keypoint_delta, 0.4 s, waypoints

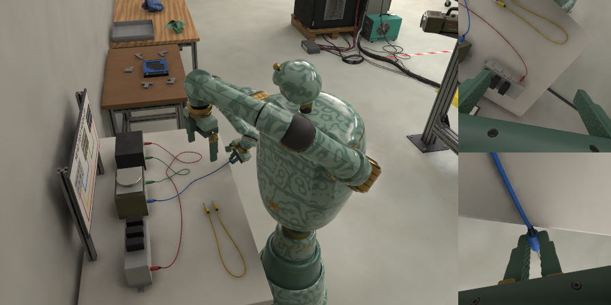R 15 1178 1482, -38 86 34, -53 -50 69, 14. L -82 682 920, 0 100 0, 59 0 -80, 110. Base. Camera 1180, 0 61 79, 100 0 0

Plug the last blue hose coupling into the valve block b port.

R466452503530506500547524487 L500500500 B500500500
